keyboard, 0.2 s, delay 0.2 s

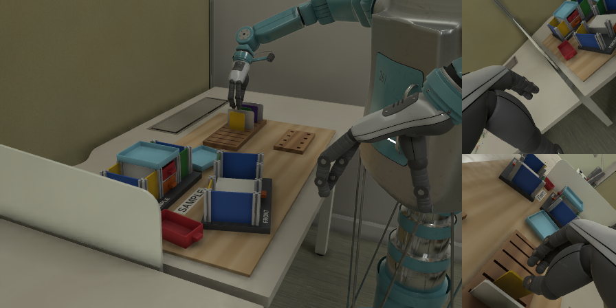R 30 414 1348, -2 100 -5, -39 -6 -92, 13, tips 15 33 124, 24 61 126, 6 61 125. L 183 257 469, 0 100 0, 91 0 -40, 96, tips 15 12 123, 21 -106 124, 4 -106 125. Base. Camera 1278, 1 40 92, 100 -2 0

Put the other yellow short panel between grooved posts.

-
